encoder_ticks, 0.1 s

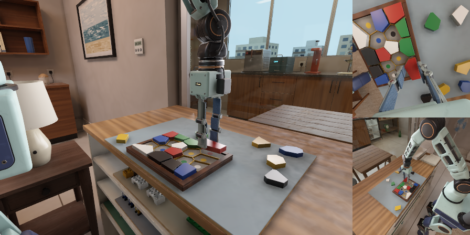R joints -13 42 -20 112 27 30 64, 481 -28 70, 0 0 -100, 100 1 0, 40. Torso joints 416. Base. Camera 105 -328 271, 62 73 -29, 76 -66 -2
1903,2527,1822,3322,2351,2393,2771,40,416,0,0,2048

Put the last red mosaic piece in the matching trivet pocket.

1906,2532,1825,3321,2354,2389,2768,31,416,0,0,2048
